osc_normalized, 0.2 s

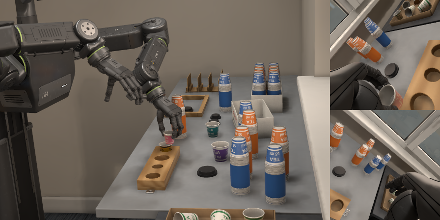R 471 -204 274, 0 0 -100, 100 0 0, 81, tips 13 -10 103, 18 89 104, 3 90 105, -11 90 102, -24 88 86. L 510 13 103, 0 1 -100, -96 28 0, 29, tips 12 -18 105, 20 -59 106, 5 -59 105, -8 -34 54, -18 -33 49. Base. Camera 1116 -1492 653, -36 89 -28, 93 36 -7

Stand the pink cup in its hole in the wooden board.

[0.000, -0.002, 0.000, 0.000, 0.000, 0.000, -1.00, 0.000, 0.000, 0.000, 0.000, 0.000, 0.000, 0.000, 0.000, 0.000, 0.000, 0.000, 0.000, 0.000, 0.000, 0.000, -0.028, -0.259, -0.078, -0.005, 0.011, -0.084, 0.34, 0.000, 0.000, 0.000, 0.000, 0.000, 0.000, 0.000, 0.000, 0.000, 0.000, 0.000, 0.000, 0.000, 0.000, 0.000, 0.000, 0.000, 0.000]
